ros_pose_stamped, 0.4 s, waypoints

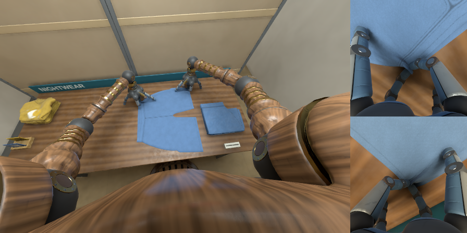R 784 -250 16, -3 0 -100, 100 0 -3, 0, tips 0 -9 175, 120 0 176, 0 11 175, -115 0 177. L 713 201 15, -5 0 -100, -100 0 5, 0, tips 0 15 172, 131 0 169, 0 -4 165, -130 0 169. Base. Camera 101 -10 871, 44 -7 -89, -16 -99 0
right_pose: {position: {x: 0.7842, y: -0.2499, z: 0.0163}, orientation: {x: -0.708, y: -0.706, z: 0.008, w: 0.011}}
right_gripper: {position: 0.0000}
right_thumb: {thumb_x: 0.0000, thumb_y: -0.0086, thumb_z: 0.1750}
right_index: {index_x: 0.1196, index_y: 0.0000, index_z: 0.1760}
right_middle: {middle_x: 0.0003, middle_y: 0.0109, middle_z: 0.1752}
right_ring: {ring_x: -0.1152, ring_y: 0.0002, ring_z: 0.1770}
left_pose: {position: {x: 0.7130, y: 0.2009, z: 0.0146}, orientation: {x: 0.706, y: -0.708, z: -0.019, w: 0.017}}
left_gripper: {position: 0.0000}
left_thumb: {thumb_x: 0.0000, thumb_y: 0.0148, thumb_z: 0.1718}
left_index: {index_x: 0.1314, index_y: 0.0002, index_z: 0.1694}
left_middle: {middle_x: -0.0001, middle_y: -0.0044, middle_z: 0.1652}
left_ring: {ring_x: -0.1299, ring_y: 0.0000, ring_z: 0.1694}
base: {forward: 0.0000, left: 0.0000, turn_left: 0.000}

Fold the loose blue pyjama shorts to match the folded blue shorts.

right_pose: {position: {x: 0.7842, y: -0.2498, z: 0.0153}, orientation: {x: -0.708, y: -0.706, z: 0.008, w: 0.011}}
right_thumb: {thumb_x: 0.0000, thumb_y: 0.0116, thumb_z: 0.1600}
right_index: {index_x: 0.1194, index_y: 0.0000, index_z: 0.1762}
right_middle: {middle_x: 0.0004, middle_y: -0.0204, middle_z: 0.1502}
right_ring: {ring_x: -0.1156, ring_y: 0.0002, ring_z: 0.1771}
left_pose: {position: {x: 0.7097, y: 0.2004, z: 0.0148}, orientation: {x: 0.705, y: -0.708, z: -0.023, w: 0.020}}
left_thumb: {thumb_x: 0.0000, thumb_y: 0.0129, thumb_z: 0.1734}
left_index: {index_x: 0.1359, index_y: 0.0002, index_z: 0.1658}
left_middle: {middle_x: -0.0001, middle_y: -0.0121, middle_z: 0.1735}
left_ring: {ring_x: -0.1331, ring_y: 0.0000, ring_z: 0.1670}
